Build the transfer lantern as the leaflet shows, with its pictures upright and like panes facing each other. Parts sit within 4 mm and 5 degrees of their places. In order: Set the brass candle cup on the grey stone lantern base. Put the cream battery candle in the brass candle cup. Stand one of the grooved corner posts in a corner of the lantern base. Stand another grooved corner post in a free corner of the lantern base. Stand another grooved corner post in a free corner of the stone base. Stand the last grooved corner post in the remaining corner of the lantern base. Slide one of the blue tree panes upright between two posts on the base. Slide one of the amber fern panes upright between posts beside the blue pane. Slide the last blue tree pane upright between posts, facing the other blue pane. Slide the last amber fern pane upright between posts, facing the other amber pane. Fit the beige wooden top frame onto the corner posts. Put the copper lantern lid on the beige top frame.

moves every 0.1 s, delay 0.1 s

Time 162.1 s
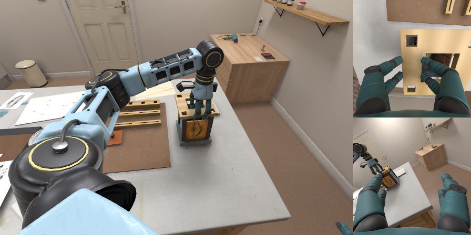C545 R596596265502516599590543491112t519434631i519566631m481566631r481434631e551613153 L521608365495600498486501599034t519524630i519475630m481475630r481524630e453568341 E545545

hold
hold
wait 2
L499500499
L499502499501500500500
L499505499
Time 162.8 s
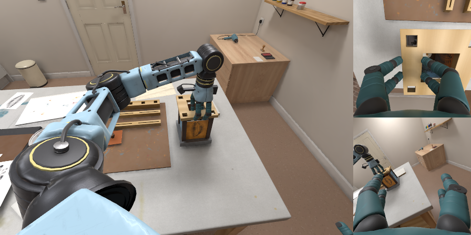C545 R596596265502516599590543491112t519434631i519566631m481566631r481434631e551613153 L522610365495600498487501599034t519524630i519475630m481475630r481524630e453569340 E545545

L499506499
L499506499
L499506499
L499506499
L500506499
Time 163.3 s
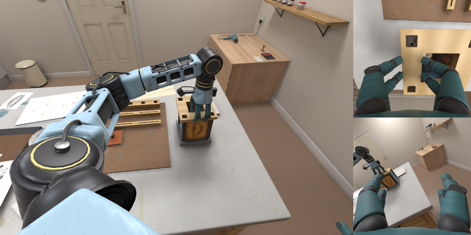C545 R596596265502516599590543491112t519434631i519566631m481566631r481434631e551613153 L522613365495600499487500599034t519524630i519475630m481475630r481524630e453570340 E545545

L500506499
L500506499
L499506499
L499506499
L499506499
